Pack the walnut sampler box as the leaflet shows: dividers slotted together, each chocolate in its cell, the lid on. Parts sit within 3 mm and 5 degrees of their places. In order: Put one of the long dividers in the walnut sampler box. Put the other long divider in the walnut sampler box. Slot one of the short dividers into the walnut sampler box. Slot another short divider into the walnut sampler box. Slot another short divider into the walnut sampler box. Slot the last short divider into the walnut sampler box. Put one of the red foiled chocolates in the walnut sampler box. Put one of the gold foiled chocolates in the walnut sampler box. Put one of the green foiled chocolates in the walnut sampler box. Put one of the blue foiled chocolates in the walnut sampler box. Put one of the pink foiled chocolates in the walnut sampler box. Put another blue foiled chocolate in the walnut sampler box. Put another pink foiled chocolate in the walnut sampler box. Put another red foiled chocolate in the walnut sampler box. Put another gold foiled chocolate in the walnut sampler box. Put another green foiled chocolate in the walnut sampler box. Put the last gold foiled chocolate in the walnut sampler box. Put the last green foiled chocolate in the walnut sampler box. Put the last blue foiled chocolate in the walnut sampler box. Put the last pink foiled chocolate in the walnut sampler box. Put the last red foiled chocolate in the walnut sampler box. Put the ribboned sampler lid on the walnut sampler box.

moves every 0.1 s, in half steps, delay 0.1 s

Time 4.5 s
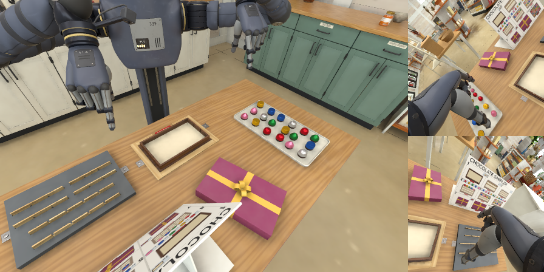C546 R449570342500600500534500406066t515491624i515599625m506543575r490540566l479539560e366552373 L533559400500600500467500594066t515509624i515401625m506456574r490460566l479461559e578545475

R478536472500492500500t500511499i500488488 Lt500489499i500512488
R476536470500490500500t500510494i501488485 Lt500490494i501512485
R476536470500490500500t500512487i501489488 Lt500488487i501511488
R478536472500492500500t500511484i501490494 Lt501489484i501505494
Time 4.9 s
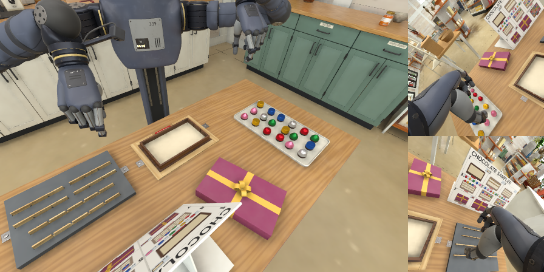C546 R444578336500600500540500409039t515507621i516578611m506543575r490540566l479539560e361557375 L533559400500600500467500594039t515493621i516422611m506456574r490460566l479461559e578545475

R478538472500492500500t501511488i501491499 Lt501489488i501502499
R478538470500490498500t501512494i501488500 Lt499499500i500504499
R478536470500490498500t501510498i501488500 Lt499493502i501511497m500500498r500500498l500500498
R478536472500492500500t501510499i501495500 Lt500498498i500501500m500501500r500501500l500500501
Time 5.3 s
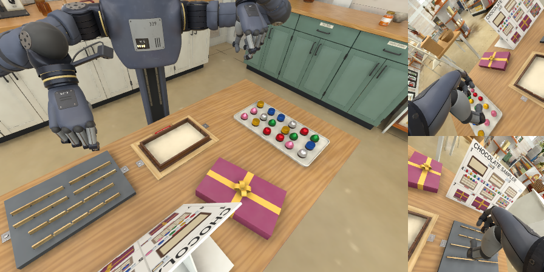C546 R439586329500600501546500411018t516521607i517565608m506543575r490540566l479539560e356561377 L533559400500600500467500594027t516484610i517427607m506456574r490460566l479461559e578545475

R478536472498492500500t501507500i501496500 Lt501499496m500500501r500500501l500500501
R478536470498490500500t500507500i500498500 Lr500500501l500500501
R478536470500490500500t500504500i500499500 Lt500499499i500499501
R478536470500492500500t500501498i501494497m500501499r500500499l500501498 Lt500492498i501507498m500500498r500500498l500500498
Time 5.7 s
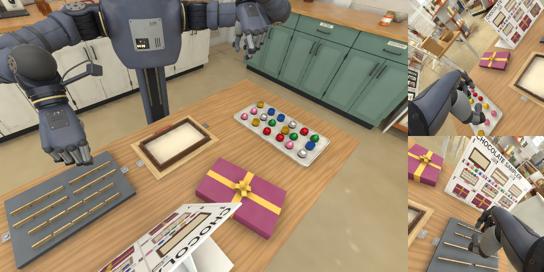C546 R435594323500600500552500415005t517531607i518560608m506543574r490540566l479539560e352565379 L533559400500600500467500594025t516482607i517427607m506456574r490460566l479461560e578545475

R478536472500492500500t501500500i500499500m500501500r500501500l500500499 Lt500498499i499500500m501500500r500499500l501500500
R478536472500492500500t500501499i500497499e488506508 Li499498500m501500500r500500501
R478536472500492500500t501508497i501494497m500500498r500501498l501500498 Li499496501m500500501r500500501l500500501
R478538472498492500500t500501500i500500499m500499500r500500501l501500500
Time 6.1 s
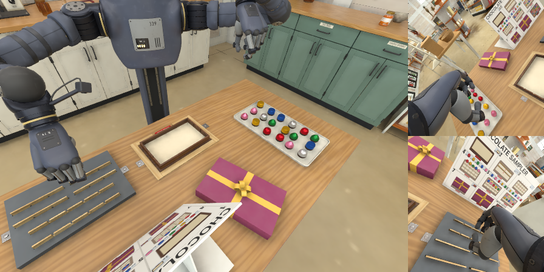C546 R430602317499600500558501418003t518533606i519557607m506544574r490541566l478539559e350567381 L533559400500600500467500594022t516479606i517428607m507456574r490460566l479461560e578545475

R478540472498492498500t500500501i500503501m500500501r500499501
R480540474500492498500i499505503
R482540476500492500500l500500501
R484542478500492500500
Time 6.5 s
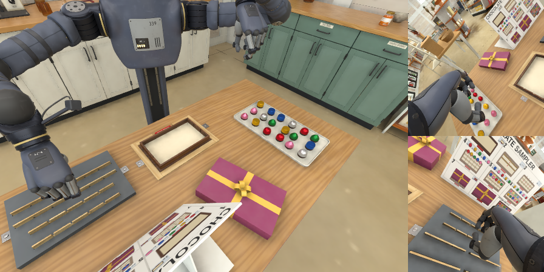C546 R425610311500600500562500422002t518534606i519559608m506544574r490540566l479539559e349570382 L533559400500600500467500594022t516479606i517427608m506456574r490460566l478461560e578545475

R484542480500494500500
R486538482500494500500
R490534488
R496520492498498500500
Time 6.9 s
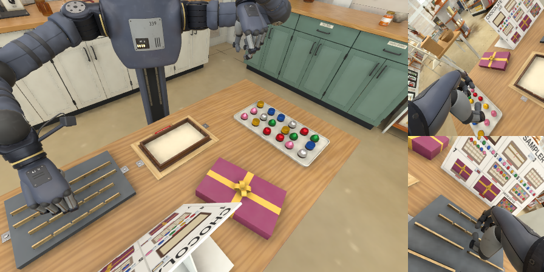C546 R422619307500600501566500425002t518534606i518559608m506544575r490540566l479539560e350573382 L533559400500600500467500594022t516479606i517427608m506456574r490460566l478461560e578545475

hold
hold
hold
hold
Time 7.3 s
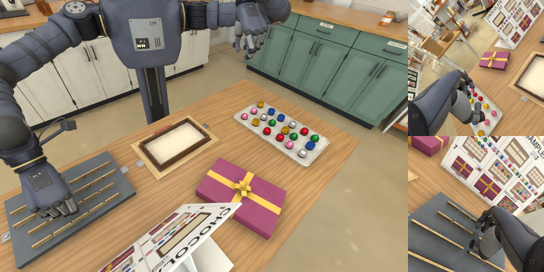C546 R422620307500600500567500425002t518534606i518559608m506544575r490540566l479539560e351574382 L533559400500600500467500594022t516479606i517427608m506456574r490460566l478461560e578545475

R500512502
R500526502
R500530502
R500524500
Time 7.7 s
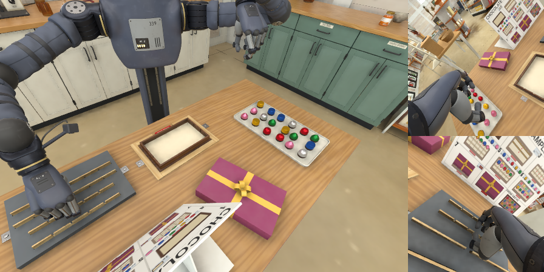C546 R422624307500600500567500425002t518534606i518559608m506544575r490540566l479539560e351575382 L533559400500600500467500594022t516479606i517427608m506456574r490460566l478461560e578545475

R500514500
hold
hold
Rt500505500i501495500
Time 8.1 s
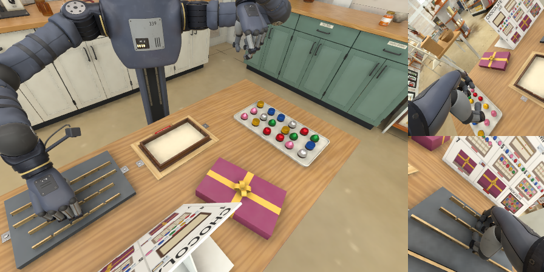C546 R422626307500600500567500425002t518534606i518559608m506544575r490540566l479539560e351577382 L533559400500600500467500594022t516479606i517427608m506456574r490460566l478461560e578545475

hold
Ri500495500
Ri500495499
Rt500497500i500499499
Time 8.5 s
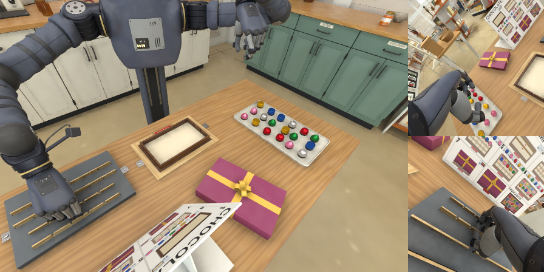C546 R422626307500600500567500425000t518538606i519554608m506544575r490540566l479539560e351577382 L533559400500600500467500594022t516479606i517427608m506456574r490460566l478461560e578545475

Rt500500498i500498498m500500497r500501498l500501498
Rr500500497l501500497
Rt500503499i500497499m500500497r500500497l501500497
Rt500502500m500500497r500500497l500500498
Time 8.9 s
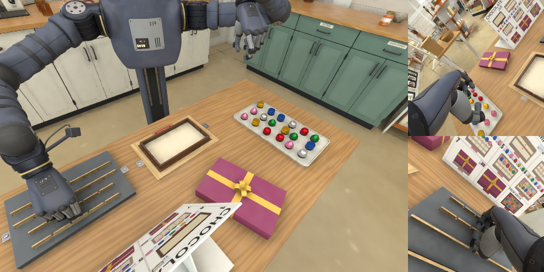C546 R422626307500600500567500425000t518537605i519553607m506544572r490540564l479539557e351577382 L533559400500600500467500594022t516479606i517427608m506456574r490460566l478461560e578545475

Rm500500497r500500497l500500498
Rm500500497r500500497l500501498
R500496500t500502499i500497499m500500497r500501498
R500490500l500501499
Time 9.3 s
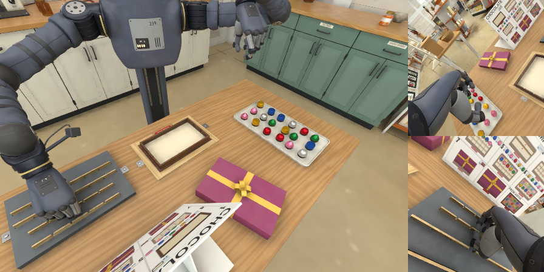C546 R422626307500600500566500425000t518538606i519552607m506544568r490540561l479540555e351577382 L533559400500600500467500594022t516479606i517427608m506456574r490460566l478461560e578545475

R500480500t500503499r499501499l500501499
R500470502
R504462506
R510456512
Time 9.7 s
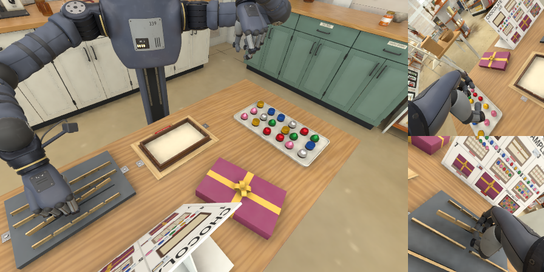C546 R422621307500600500566500425000t517538606i519552608m506544567r490541560l478541554e350575382 L533559400500600500467500594022t516479606i517427608m506456574r490460566l478461560e578545475

R530456528500502498500e496478496
R554466550498502498500
R571480567498502498500
R579492575498504498500
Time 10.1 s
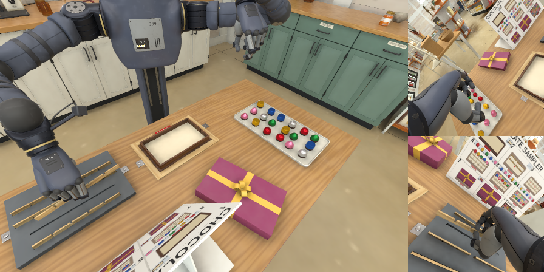C546 R430614315501600499566498425000t517538606i519552608m506544567r490541560l478541554e350572382 L533559400500600500467500594022t516479606i517427608m506456574r490460566l478461560e578545475

R583500577498504498500
R585502579498504496500
R583500579498504496500
R583500577496502496500
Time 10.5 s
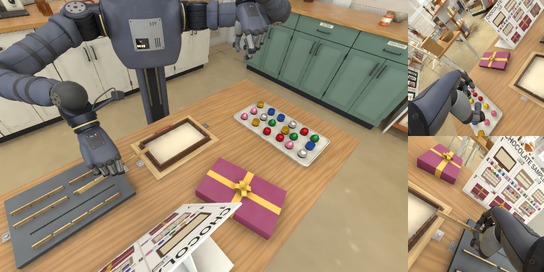C546 R448613331503600497563495423000t517538606i519552608m506544567r490541560l478541554e354575380 L533559400500600500467500594022t516479606i517427608m506456574r490460566l478461560e578545475

R583500577496502498500e554514482
R583500577498502498500e564510479
R583498577498504498500
R581500577496504498500
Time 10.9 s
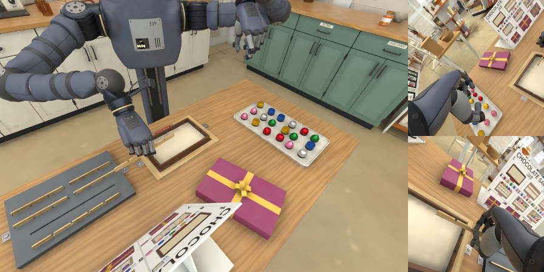C546 R465613347505600494561492422000t517538606i519552608m506544567r490541560l478541554e366578376 L533559400500600500467500594022t516479606i517427608m506456574r490460566l478461560e578545475

R579506575496502496500
R575518571498502496500
R556530556498502498500
R532538532e538520506
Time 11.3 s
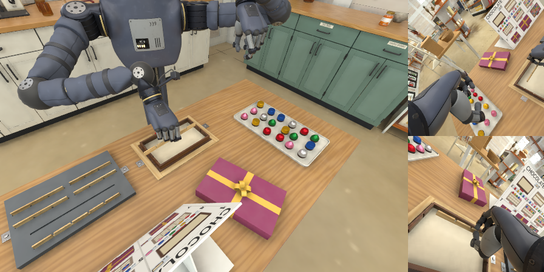C546 R482616363507599492560489420000t517538606i519552608m506544567r490541560l478541554e382583374 L533559400500600500467500594022t516479606i517427608m506456574r490460566l478461560e578545475

R514532514e514512504
hold
hold
hold
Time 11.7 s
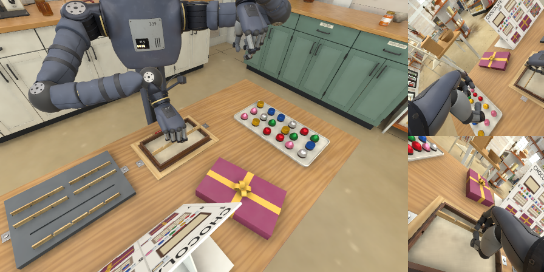C546 R485621366507599491559489420000t517538606i519552608m506544567r490541560l478541554e387586375 L533559400500600500467500594022t516479606i517427608m506456574r490460566l478461560e578545475

R500500500
hold
R500500500500502500500
hold
hold
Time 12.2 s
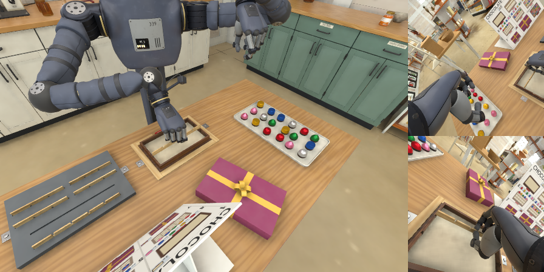C546 R485621366507599491559489420000t517538606i519552608m506544567r490541560l478541554e387586375 L533559400500600500467500594022t516479606i517427608m506456574r490460566l478461560e578545475

R500502500494500504500
R500504498488500506500
R500504498490500504500
R500506500496500502500
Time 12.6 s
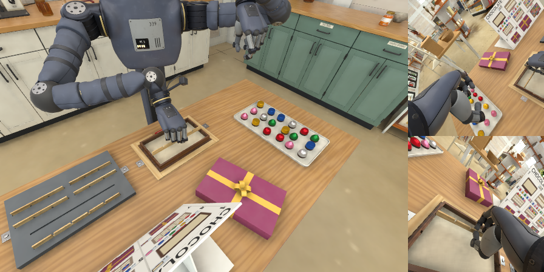C546 R485621365505599486559486421000t517538606i519552608m506544567r490541560l478541554e389586375 L533559400500600500467500594022t516479606i517427608m506456574r490460566l478461560e578545475

R500506500500502502500
R500504500500504500500
R500502500500504500500
R500502500500504500500
